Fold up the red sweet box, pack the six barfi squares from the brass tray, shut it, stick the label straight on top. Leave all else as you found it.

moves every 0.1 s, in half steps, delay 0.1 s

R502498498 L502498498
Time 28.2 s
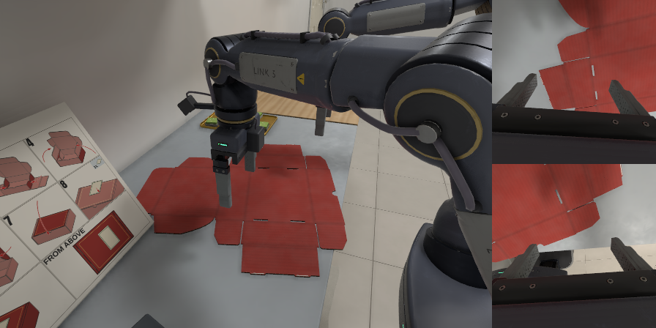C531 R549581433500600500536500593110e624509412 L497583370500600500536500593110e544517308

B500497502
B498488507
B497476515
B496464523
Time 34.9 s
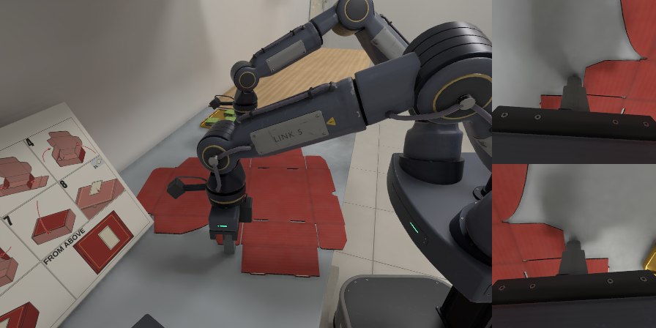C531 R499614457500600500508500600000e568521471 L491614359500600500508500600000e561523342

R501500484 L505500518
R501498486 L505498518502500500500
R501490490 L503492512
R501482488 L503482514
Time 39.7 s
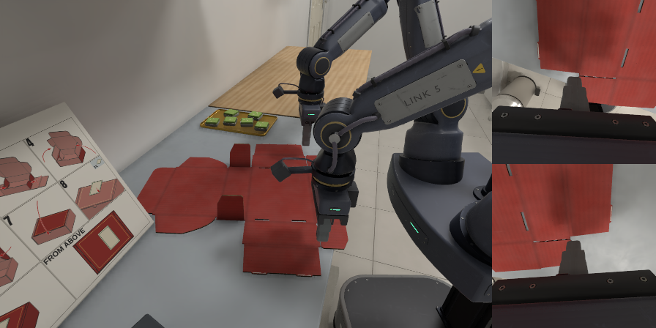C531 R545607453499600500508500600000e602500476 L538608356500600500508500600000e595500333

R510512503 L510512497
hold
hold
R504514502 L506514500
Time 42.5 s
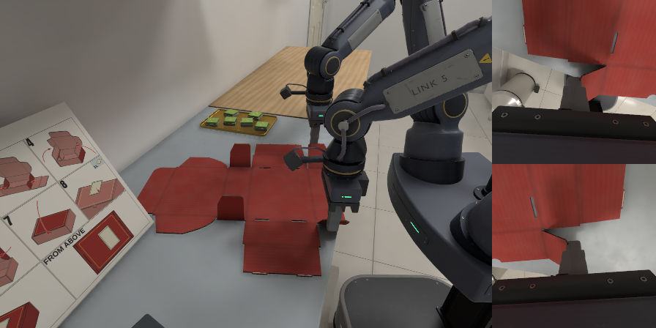C531 R547602443500600501507499600000e603498473 L542602366500600499508501600000e597498336

R499484452 L505484548
R499494450 L507496550
R499510450 L505510550
R499524450 L503524548
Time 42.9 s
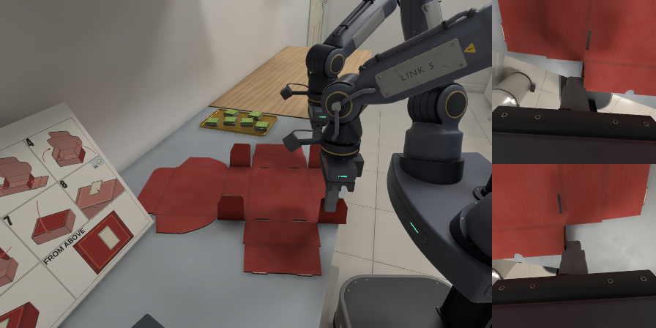C531 R547601433500600500507500600000e600499469 L542601376500600500508500600000e595498340

R498534458 L504532542
R500538468 L504538532
R499536476 L505538522
R501532486 L503532512
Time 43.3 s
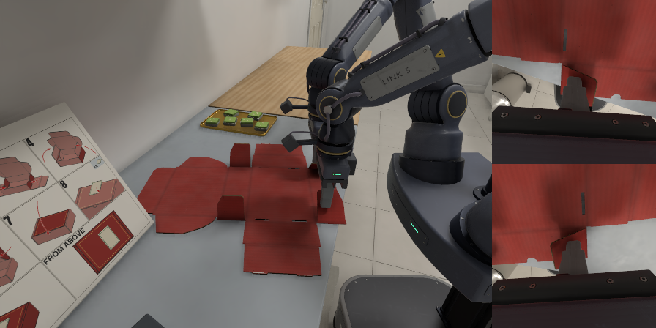C531 R546608425500600500507500600000e593501464 L543608384500600500508500600000e589500346

R502528492 L504526508
R502516496 L502516504
hold
hold
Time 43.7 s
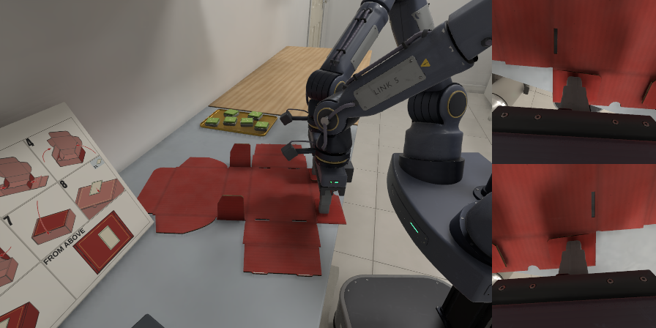C531 R546612424500600500507500600000e590502462 L543612385500600500507500600000e587501347

R495468510 L492468492
R483436521498500500500 L481436481502500500500
R458432530 L455432478
R438454533498500500540 L435454477502500500540
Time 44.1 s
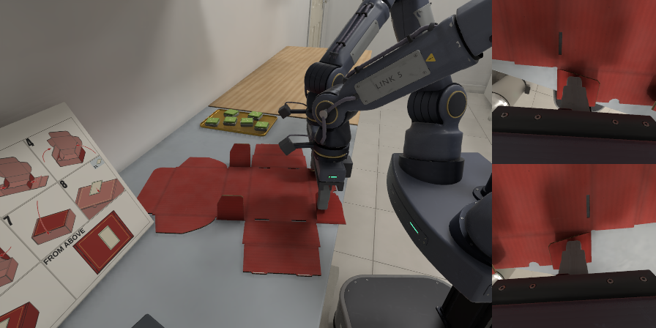C531 R543604427500600499507501600000e594500466 L540604383500600501507499600000e591500343

R433478547498500500540 L426478464502500498540
R445492565498500500540 L435492445502500500540
R462504582498500500540 L450504425502500500540
R471510591498500502540 L458508414502500502540
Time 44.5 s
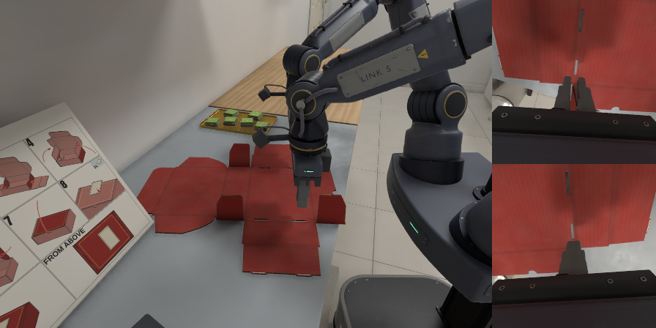C531 R531600437500600498507502600006e591503470 L526600374500600502508498600023e586503340

R477516589498500502540 L464516414502500500540
R478520583498500502540 L466522420502500500540
R483536555498500500540 L475536449502500500540
R488548533500500500540 L484546469
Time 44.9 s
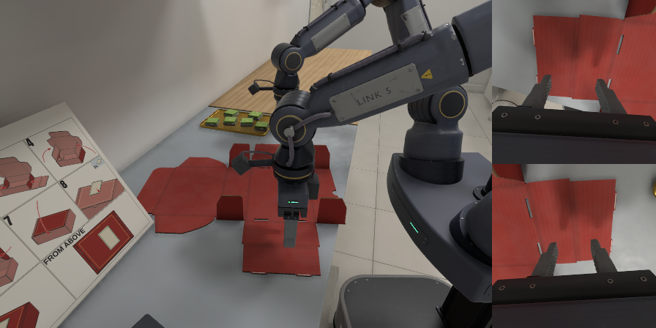C531 R526604455500600496507504600064e590505476 L518604358501600504508496600081e582506335

R493534514500500500529 L493534488
hold
R502498500 L502500500
hold
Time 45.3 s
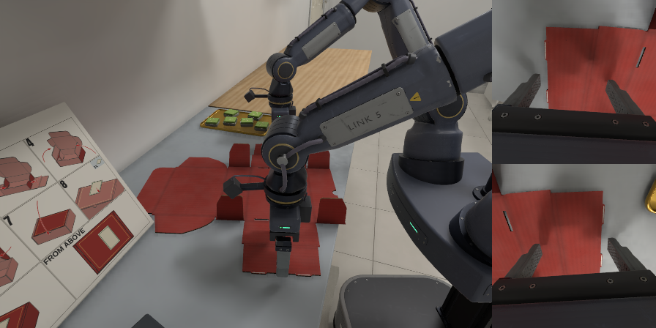C531 R524610458500600495507505600100e587507476 L516610355501600504508496600099e580508335

hold
hold
R500516500 L500514500
R498530498 L498528502
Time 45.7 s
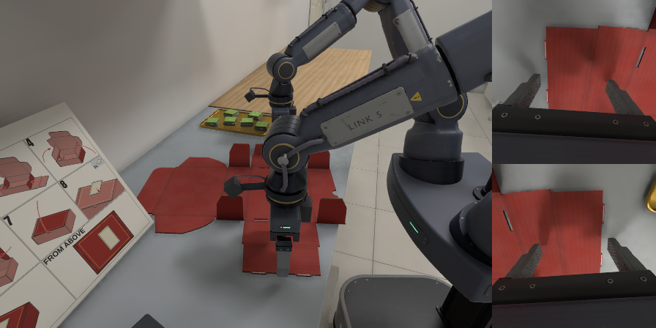C531 R524611458500600496507504600100e587507476 L516611355500600504508496600099e579508335

R498524492 L500524508
R499506486 L501508516
R501502482 L503502518
R501498484 L503498516
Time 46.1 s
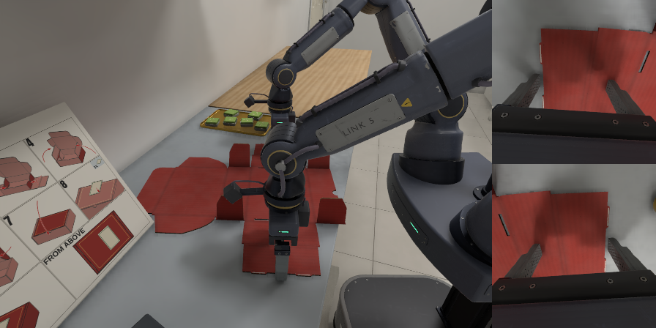C531 R524613456500600497507503600101e584508475 L516614357500600503507497600100e577509336

R501492486498500500500 L503492512
R501484488 L503482512
R501470484 L503470516
R501462480 L503462520
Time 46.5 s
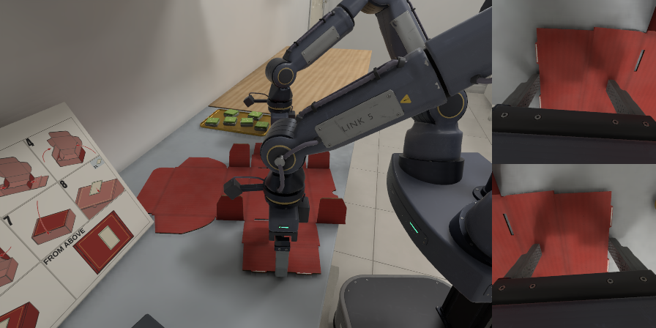C531 R523611455500600497508502600102e586507474 L516611358500600503507497600101e578508337

R499458472 L505460528
R500460466 L504460534
R498464460e506496498 L506464540
R498468454 L506468544
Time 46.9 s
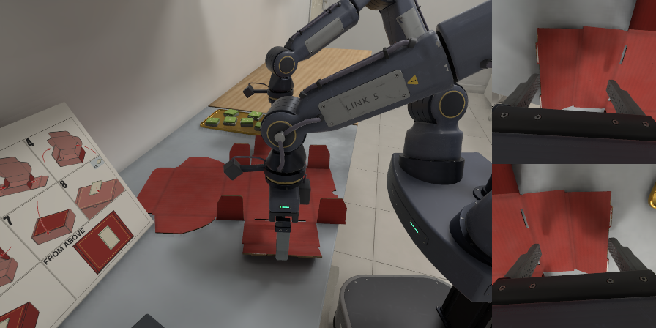C531 R523603452500600498508502600102e588505473 L516603361500600502507498600101e581506338

R499476450 L505476548
R499484452 L506484546
R500494468 L504494532
hold
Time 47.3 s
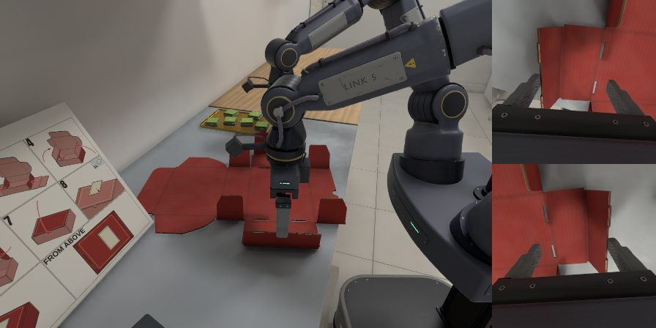C531 R523598444500600498508502600101e588505471 L517598368500600502507498600100e582505341

L504504508506500500500
hold
hold
R507486486492484504483 L509488513504528500474
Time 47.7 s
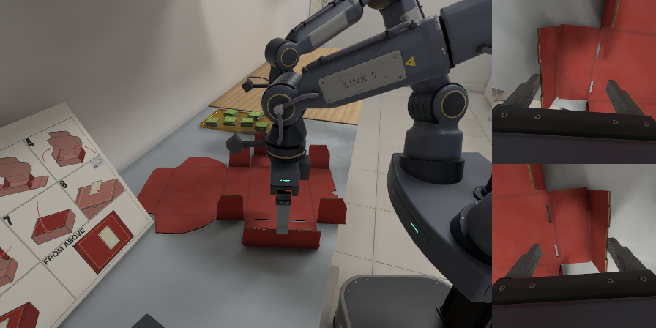C531 R523598444500600498508502600101e588505471 L517598369500600502507498600100e582505340

R513470477488470507500 L517470519504554500500
R520462469485462509500 L523460519502566500500
R522466463487458509500 L527462513500564502500
R527478449487448511500 L532474510498562502500
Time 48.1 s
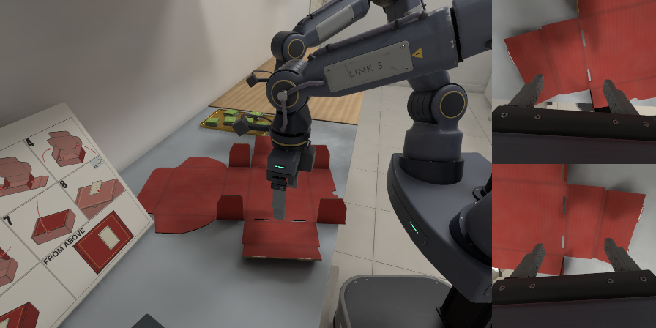C531 R526592438496599489483510598084e594503474 L521592372501600503547497588075e586503338

R529490435485442511500 L536486508498556502500
R532498426483438513500 L542494506498554500500
R532502420483436513500 L544496506500554500500
R534504418483436513500 L544498506500554500500
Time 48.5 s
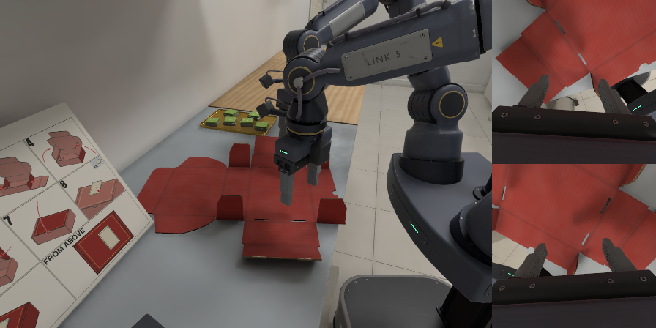C531 R532591424495597477442516580084e595502476 L529590374501600502578498563074e590502335

R536504418483438513500 L542498506498554502500
R536504418483438513500 L542498506498554502500
R536504420483438513500 L544498506500554502500
R534504424483438513500 L542500504500554500500
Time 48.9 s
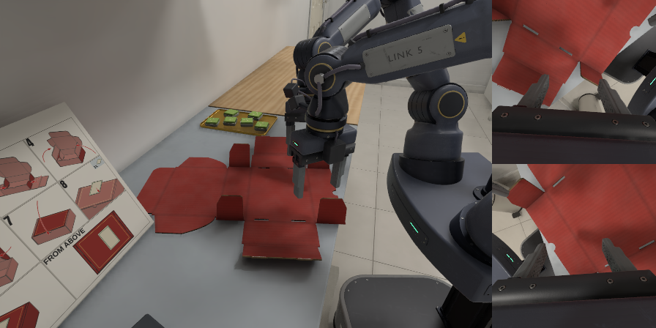C531 R539592407499593464412517544084e591505476 L537590375500600501596500529074e595500332

R534506428485438513500 L540504506498552500500
R531516436485444511500 L534514506498546500500
R525526451488458507500 L526528503500536502500
R518538469494476504500 L518546503500522500500
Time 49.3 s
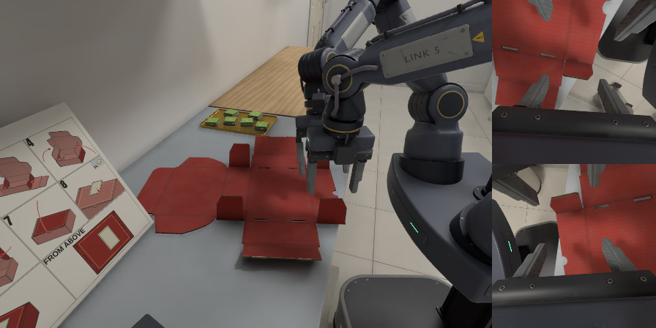C531 R545596394508590456401512506084e583509475 L544593376500600500600500496074e598499331

R509548482498492502500 L512560503
R504554494 L506570500
R502554500 L504570500
R502536500 L502546500
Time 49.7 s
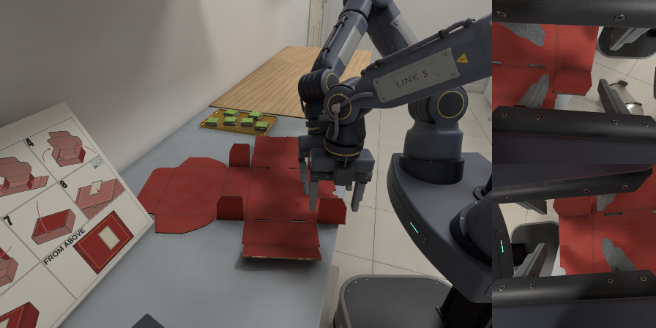C531 R546606391509589456401511502084e577513473 L545606376500600500600500492074e591502332

L502516500
hold
hold
R502514502
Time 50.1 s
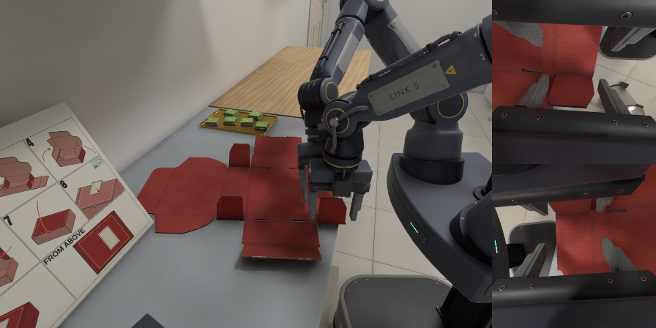C531 R546608391509589456401511502084e576514473 L545609376500600500600500493074e590502333

R504528500
R508530500500498500500
R510520499 L500500500
R512520501 L494502500
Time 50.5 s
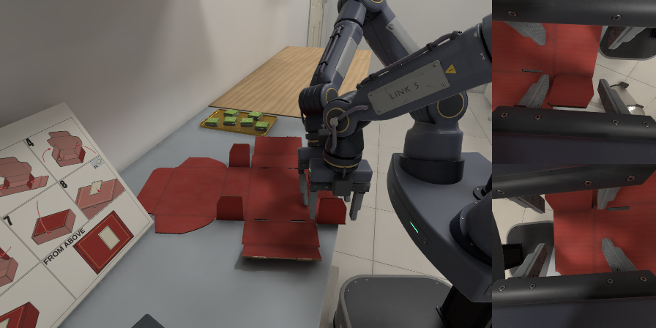C531 R546611392507589455400509502084e575515473 L545609377500600500600500493074e589502333

L486502499
L484488501
L486472501
L484462501
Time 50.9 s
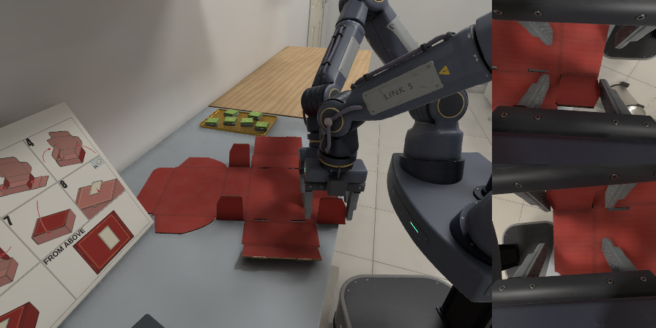C531 R546611392505589455400507502084e576514473 L543607377501600500600499493075e589503333

L474460503
L464462502
L458466504
L452474503
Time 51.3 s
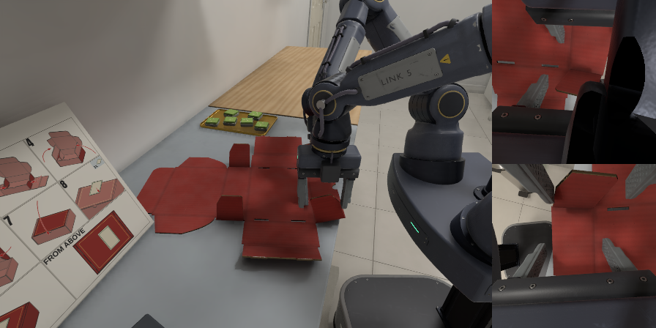C531 R546612392505589455400507502084e576514473 L537599377502600500600498493075e589503333

L450482503
L448492503
L448500501
L450508501
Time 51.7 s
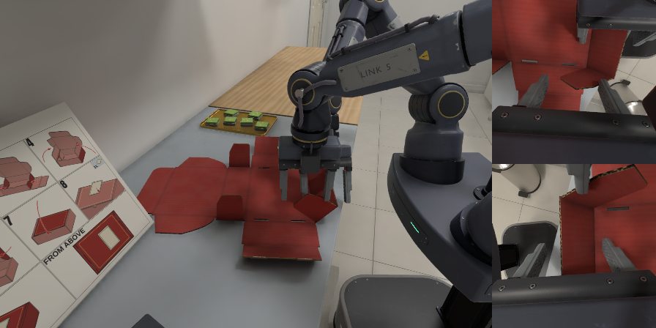C531 R546612392505589455400507502084e576514473 L527596378502600500600498492075e583505335

L458512502
L472512501
hold
hold
